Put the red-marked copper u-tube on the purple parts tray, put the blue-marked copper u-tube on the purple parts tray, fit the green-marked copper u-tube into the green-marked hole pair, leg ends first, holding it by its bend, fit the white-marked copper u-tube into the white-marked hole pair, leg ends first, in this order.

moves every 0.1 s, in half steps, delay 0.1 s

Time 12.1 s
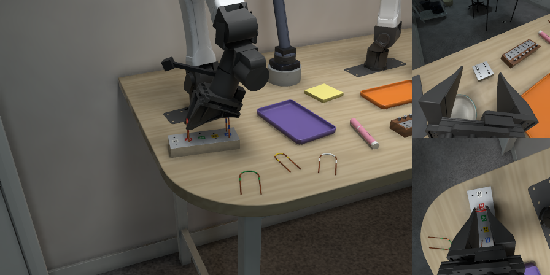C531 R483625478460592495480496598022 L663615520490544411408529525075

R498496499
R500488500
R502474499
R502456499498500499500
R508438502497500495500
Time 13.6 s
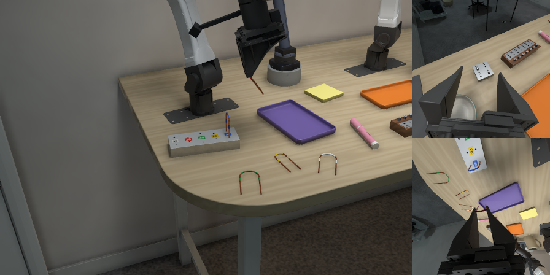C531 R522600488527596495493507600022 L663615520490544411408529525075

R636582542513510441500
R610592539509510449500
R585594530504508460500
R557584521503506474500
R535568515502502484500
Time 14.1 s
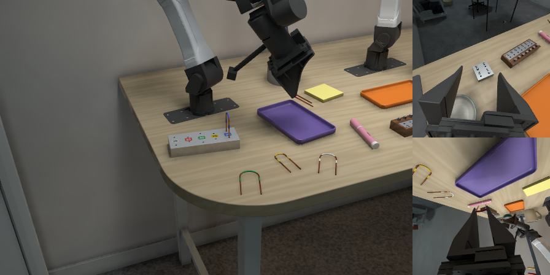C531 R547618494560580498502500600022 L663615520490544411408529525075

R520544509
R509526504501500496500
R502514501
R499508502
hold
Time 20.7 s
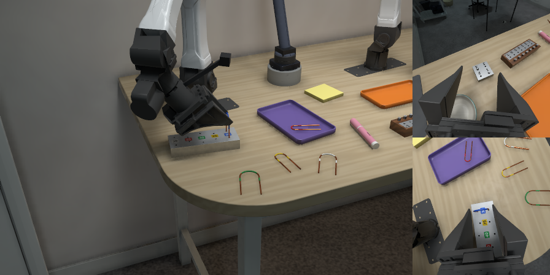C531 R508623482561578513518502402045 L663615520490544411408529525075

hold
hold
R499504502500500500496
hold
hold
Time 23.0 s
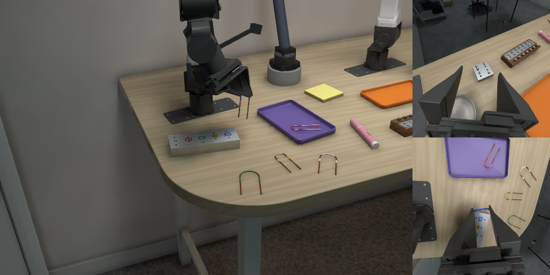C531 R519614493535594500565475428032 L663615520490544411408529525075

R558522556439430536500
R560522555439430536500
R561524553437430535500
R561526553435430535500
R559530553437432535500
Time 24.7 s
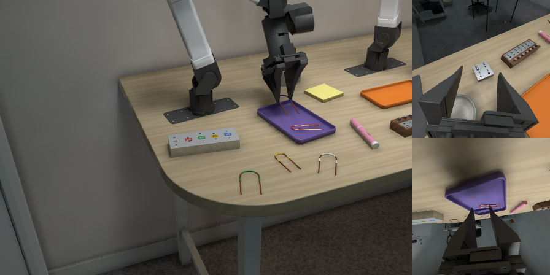C531 R543630513516581444595503531032 L663615520490544411408529525075

hold
R499508498500500500508
R499516498
R499524498
R500530500
R500534500
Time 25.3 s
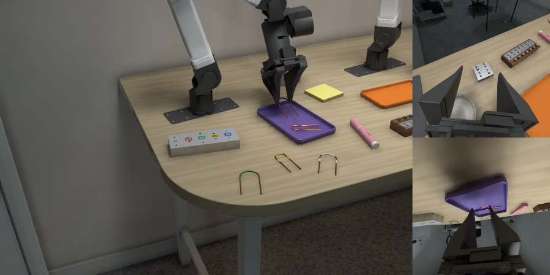C531 R543632513516581444595503531032 L663615520490544411408529525075

R499532502
R498524501
R498518501
hold
R498510501499500502513
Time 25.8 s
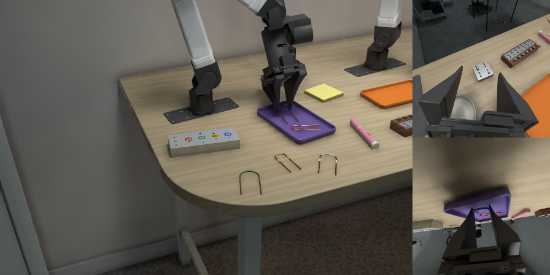C531 R543637513517581444595502532032 L663615520490544411408529525075

R498506499
hold
hold
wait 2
R498494499
R497482497500502500497
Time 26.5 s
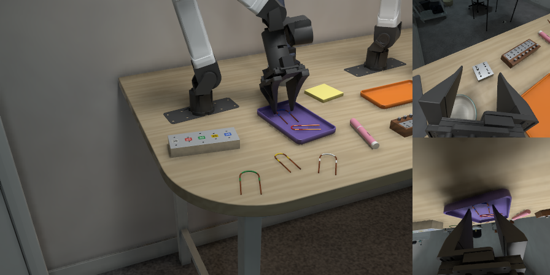C531 R543637513516581444595503531045 L663615520490544411408529525075

R494464484500506500500
R492450467499516498497
R480442435499530498500
R464444408496544499497
R448454381496558501500
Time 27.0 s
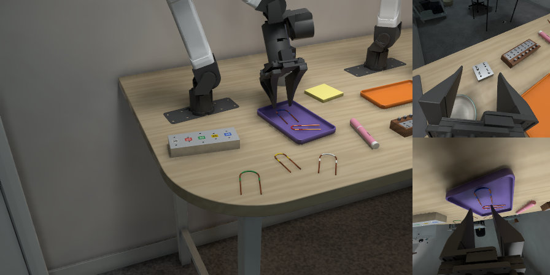C531 R541631508511581443597503524039 L663615520490544411408529525075

R436466365496566501497
R428480355496572501500
R423490350496574501497
R421502351496574501500
R420512355496574501497
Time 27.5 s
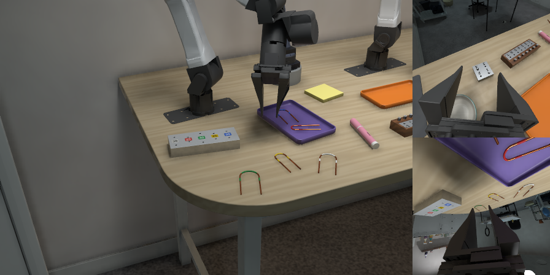C531 R528624480483579441597503475030 L663615520490544411408529525075

R425524367498568501500
R437534384498560501497
R450538413499546502500
R464536439499532502497
R480528466499518502500
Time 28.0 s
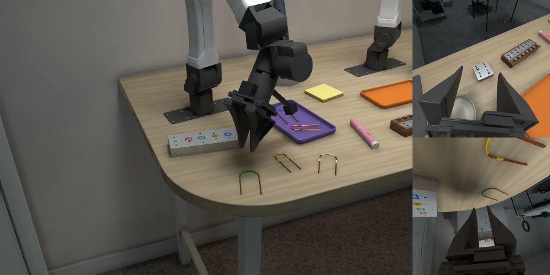C531 R514629454457578454575503434024 L663615520490544411408529525075

R492518483499508502497
hold
R498502493498502499497
R500500494498502499500
hold
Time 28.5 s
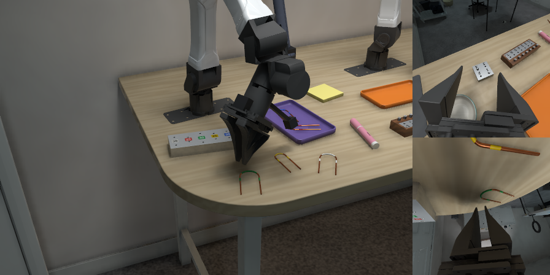C531 R511633451453578458570504429015 L663615520490544411408529525075

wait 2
R499504496
R499510496
R501520498
R500530500499502502500
R497532503
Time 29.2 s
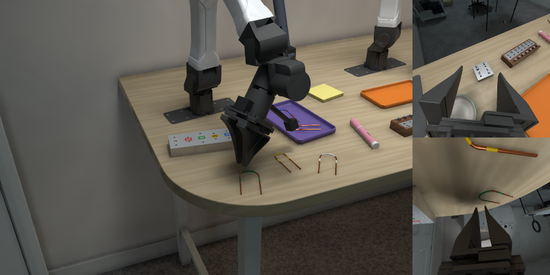C531 R512634450453578458570503429015 L663615520490544411408529525075

R497530503
R498522501
R498514499
R500510500500500500500
R502510501500500500485
hold
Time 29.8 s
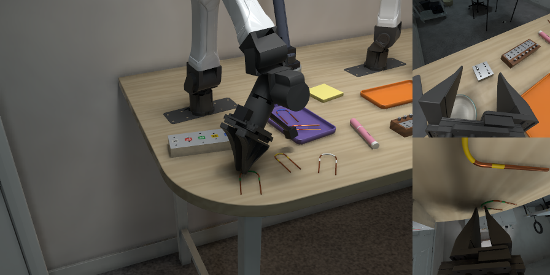C531 R511639451452578459569504428015 L663615520490544411408529525075

hold
R498510501
hold
hold
hold
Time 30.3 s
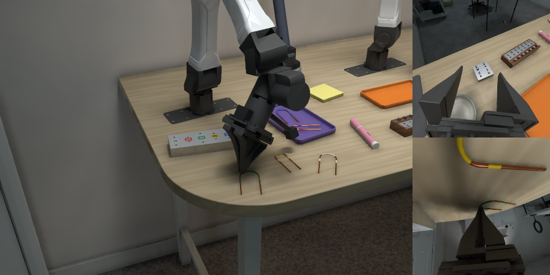C531 R511639450453577458569503428001 L663615520490544411408529525075

R499502504
R499492502
R495472503503498503500
R496452501504492507500
R493434502511482515500
R484428506520472526500
R478428519531460539500
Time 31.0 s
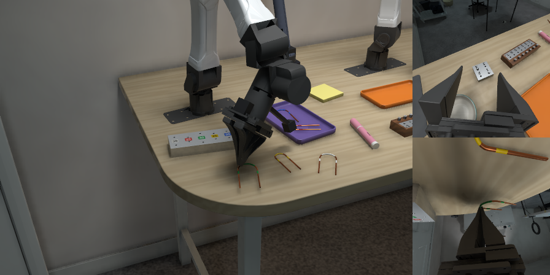C531 R511633451451577459572509431001 L663615520490544411408529525075

R475430531539450547500
R470432536546442555500
R466436537549438558500
R463442538550438561500
R463448540552438561500
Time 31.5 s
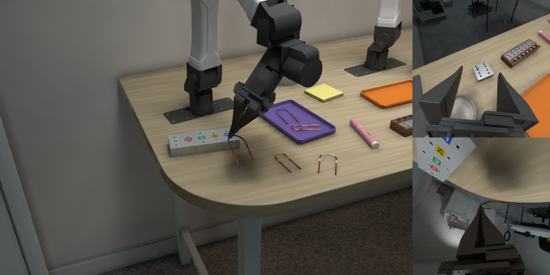C531 R505619457441570461580550468001 L663615520490544411408529525075

R468454537550438561500
R470458536550438561500
R470464536550438561500
R471468534550438561500
R471476534550438561500
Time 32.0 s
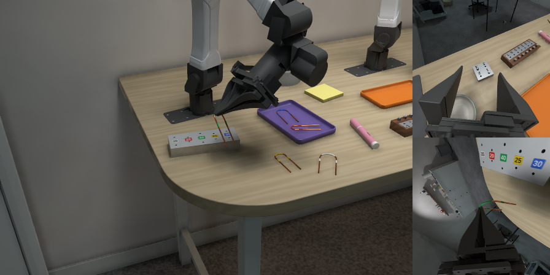C531 R498610466431558457551581527001 L663615520490544411408529525075

R471484532549440558500
R473498530544446553500
R479510525536456545500
R485522519526468534500
R491526512517478523500
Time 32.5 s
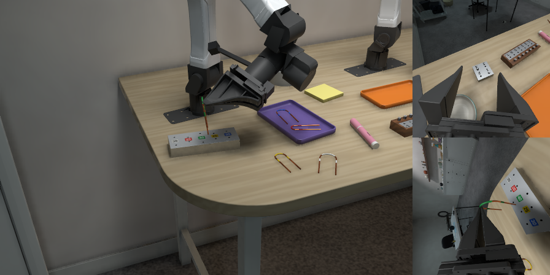C531 R493608472431547446500575566001 L663615520490544411408529525075

R494522507
R497516503505494505500
hold
hold
hold
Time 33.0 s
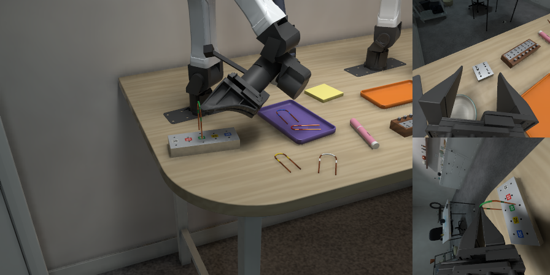C531 R492612474432546443487569571001 L663615520490544411408529525075

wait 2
R501506502
R503510505
R503514505502498501500
R503514503
R501514502
R502514501
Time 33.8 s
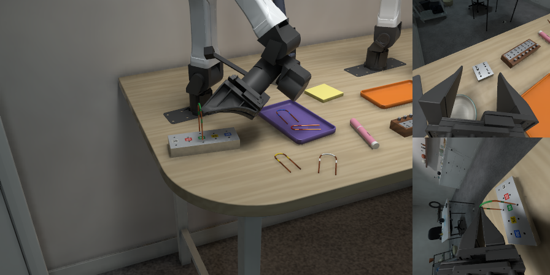C531 R492614474432546443486569571001 L663615520490544411408529525075

R501514502
R501514502
hold
R499512502
hold
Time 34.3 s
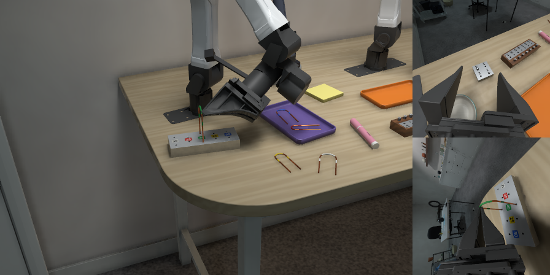C531 R492615474432545442485568571001 L663615520490544411408529525075

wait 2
R500512506501502496500
R500510508
hold
R499510510
R497510510501502496500
hold
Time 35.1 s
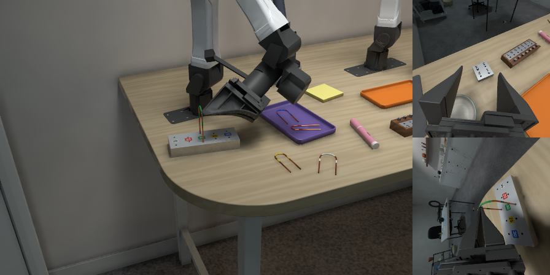C531 R492615475432545442485569571001 L663615520490544411408529525075

R499510504
hold
R501510502
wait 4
R499514502503502497500
R499520502505502497500
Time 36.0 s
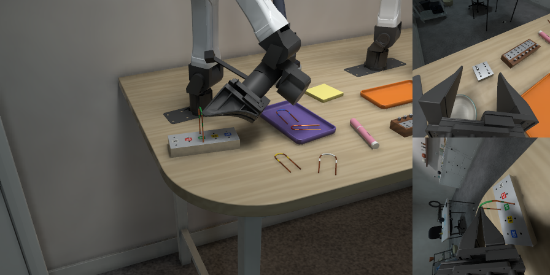C531 R492616475432545442486569571001 L663615520490544411408529525075

R499524502
R499526502
R499526502
R501522502
hold
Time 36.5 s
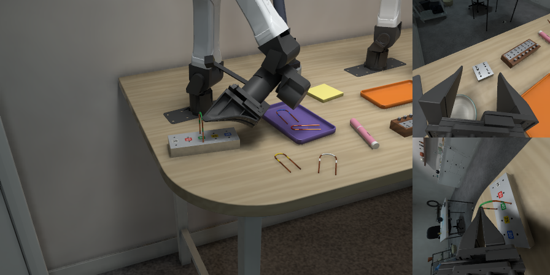C531 R492620475432546443486568572001 L663615520490544411408529525075

hold
R499510502
hold
hold
R499510502501502496512
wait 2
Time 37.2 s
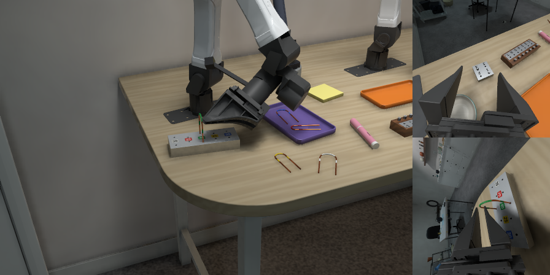C531 R492620475432546443486568572013 L663615520490544411408529525075

hold
hold
hold
hold
R505504505
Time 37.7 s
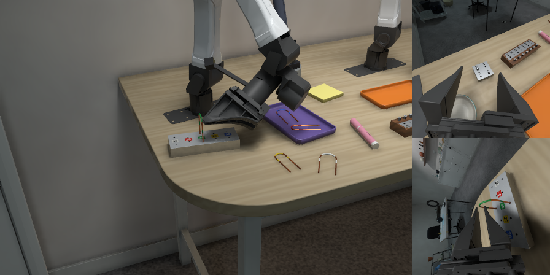C531 R492620475432546443486568572013 L663615520490544411408529525075

R511500507
R524486510501502498500
R541474511500502494500
R560468509496504482500
R575468505495510466503
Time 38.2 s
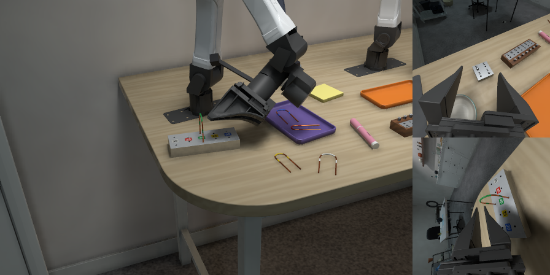C531 R497618476433548444488568572013 L663615520490544411408529525075

R596478496495516447500
R613490486494520428500
R627502479493524416500
R639510476493524409500
R642518469492526405500
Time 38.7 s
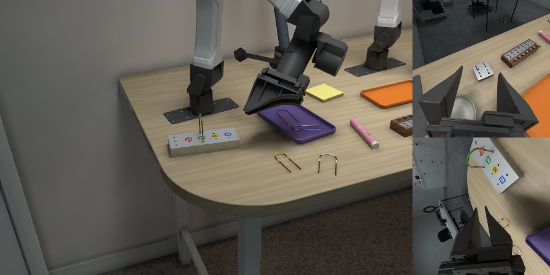C531 R518616474452571448529568567016 L663615520490544411408529525075

R642524465492526403500
R640534462492526403500
R640542464494526405500
R635550467494524412500
R623556474494522420500
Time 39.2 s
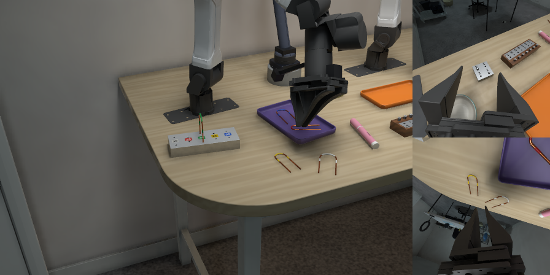C531 R548624467499586448578533553016 L663615520490544411408529525075

R596552480496518437500
R569548483497512456500
R538534489498508475500
R518524494
R503514497
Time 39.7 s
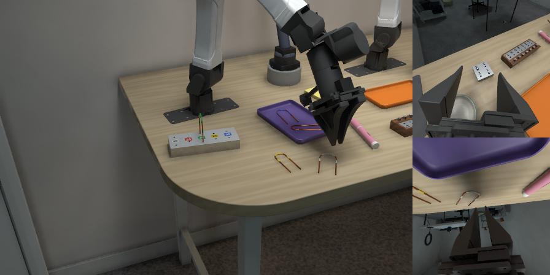C531 R565632463525579444590503544016 L663615520490544411408529525075

hold
hold
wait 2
R498514501
R498520501
R496528501
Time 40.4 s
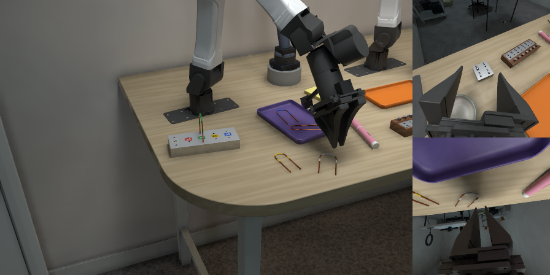C531 R565634462525578443590502543016 L663615520490544411408529525075

R496530501502500501500
R496530501
R498526501
R498522499
R498516499
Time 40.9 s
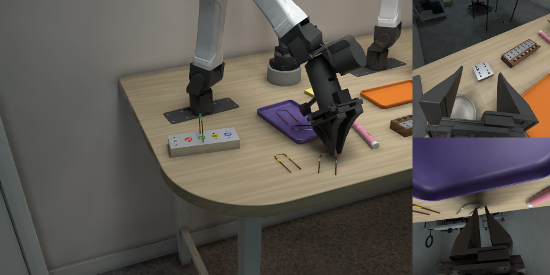C531 R565639462525579444590502543016 L663615520490544411408529525075

hold
R498510501502500501484
hold
hold
hold
hold
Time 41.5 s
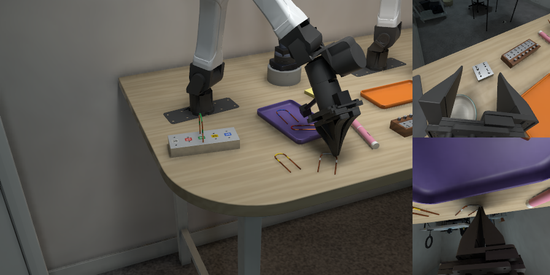C531 R565639462526579444590501543001 L663615520490544411408529525075

hold
R496502501
R496492501
R492472500502502499500
R484450500503504495500
R471424499507510487500
R452410502514516479500
R424406507523526469500
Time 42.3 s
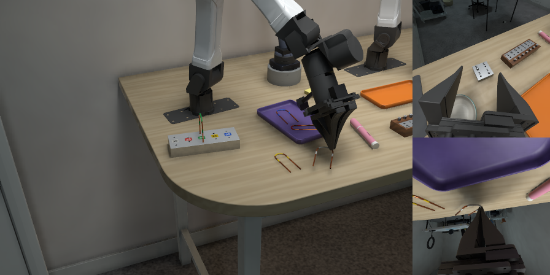C531 R562633463526580446591499541001 L663615520490544411408529525075

R396404510529532462500
R377410513534536455500
R365420518539538452500
R355432524542540451500
R352442528544542450500
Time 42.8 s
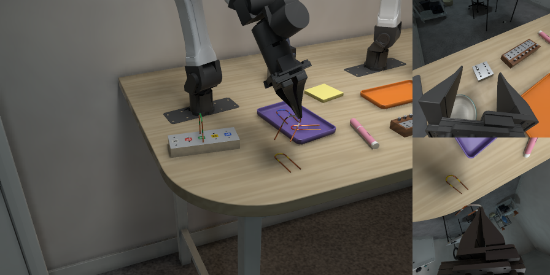C531 R541614464537581454593467517001 L663615520489544411408529525075

R352452528545542446500
R354458522544544443500
R355468516542544441500
R352482511540546440500
R349504514542546441500
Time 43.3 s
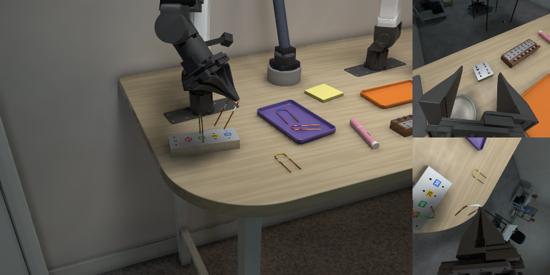C531 R509604468555576464571436473001 L663615520490544411408529525075

R355520516544542443500
R379532514542534449500
R407538507539526452500
R443536504532516463500
R470532503526510472500
